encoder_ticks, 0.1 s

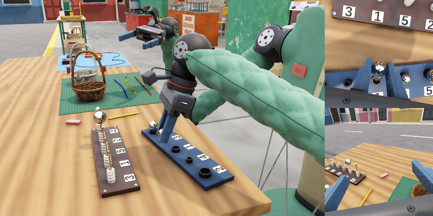R joints 29 29 14 136 -126 80 -5, 674 -341 229, 89 43 -15, 45 -88 16, 110. L joints 79 38 -68 114 -109 97 58, 755 79 64, 33 -7 -94, -22 -98 0, 24. Torso joints 441. Camera 1005 622 373, -39 -84 -37, -91 42 -1
2375,2378,2210,3601,615,2961,1993,110,2949,2475,1274,3343,802,3155,2708,24,441

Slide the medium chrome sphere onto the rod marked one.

2375,2378,2210,3601,615,2961,1993,110,2971,2450,1278,3268,808,3146,2637,1,441
